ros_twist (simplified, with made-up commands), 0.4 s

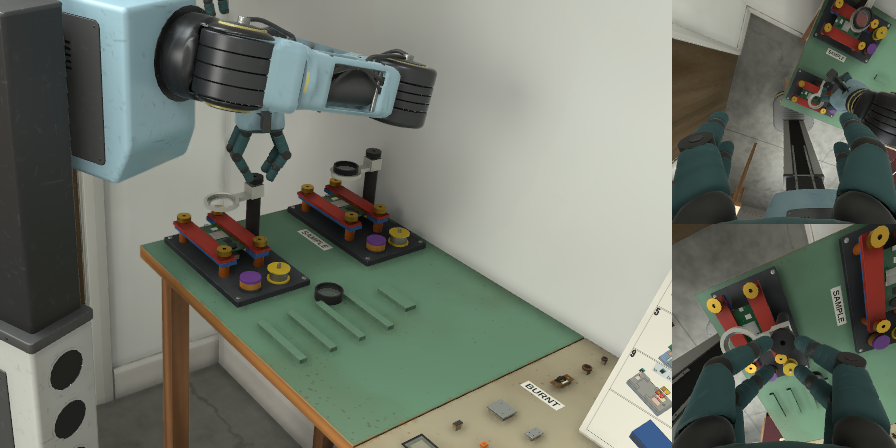R 397 -55 168, 0 0 -100, 74 -67 0, 21, tips 19 -19 131, 19 18 131, -19 19 131, -19 -19 131. L 397 108 438, 0 0 -100, 0 -100 0, 112, tips 19 66 131, 19 -66 131, -19 -66 131, -19 66 131. Base. Camera -737 -825 759, 79 42 -45, 50 -86 8

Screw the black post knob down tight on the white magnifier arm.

right_twist: {linear: {x: 0.014, y: -0.012, z: -0.011}, angular: {x: 0.00, y: 0.00, z: 0.95}}
right_gripper: {position: 0.022}
right_thumb: {thumb_x: 0.000, thumb_y: 0.000, thumb_z: 0.000}
right_index: {index_x: 0.000, index_y: 0.000, index_z: 0.000}
right_middle: {middle_x: 0.000, middle_y: 0.000, middle_z: 0.000}
right_ring: {ring_x: 0.000, ring_y: 0.000, ring_z: 0.000}
left_twist: {linear: {x: 0.000, y: -0.001, z: 0.000}, angular: {x: 0.00, y: 0.00, z: 0.00}}
left_gripper: {position: 0.112}
left_thumb: {thumb_x: 0.000, thumb_y: 0.000, thumb_z: 0.000}
left_index: {index_x: 0.000, index_y: 0.000, index_z: 0.000}
left_middle: {middle_x: 0.000, middle_y: 0.000, middle_z: 0.000}
left_ring: {ring_x: 0.000, ring_y: 0.000, ring_z: 0.000}
cmd_vel: {linear: {x: 0.000, y: 0.000}, angular: {z: 0.000}}
